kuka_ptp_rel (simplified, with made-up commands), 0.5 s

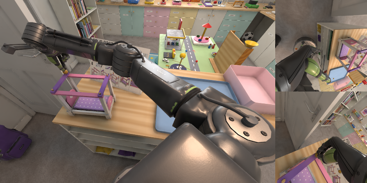R joints 87 2 -72 51 44 -82 57, 679 -23 254, 1 -1 -100, 98 -20 1, 0, tips 15 40 124, 24 52 126, 6 51 126, -10 40 66, -22 39 59. L joints -48 110 32 98 148 -61 81, 431 267 246, -7 -98 -18, -15 -17 98, 96, tips 15 12 123, 21 -106 124, 4 -106 125, -13 -107 122, -28 -104 102. Torso joints 447. Base. Head -37 49. Camera 86 -44 612, 52 -40 -76, -61 -80 0

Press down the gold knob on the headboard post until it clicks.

R: PTP_REL {A1 -1.10, A2 0.05, A3 -0.26, A4 0.11, A5 -0.65, A6 0.79, A7 0.43}
R: SET_thumb({thumb_x 0.6, thumb_y 6.3, thumb_z -2.3})
R: SET_index({index_x -1.0, index_y -4.1, index_z -1.8})
R: SET_middle({middle_x -0.7, middle_y -3.9, middle_z -1.8})
R: SET_ring({ring_x -0.4, ring_y 0.1, ring_z -3.5})
R: SET_little({little_x 0.7, little_y 1.4, little_z -3.5})
L: PTP_REL {A1 -0.18, A2 0.15, A3 0.07, A4 -0.18, A5 0.15, A6 0.00, A7 -0.11}
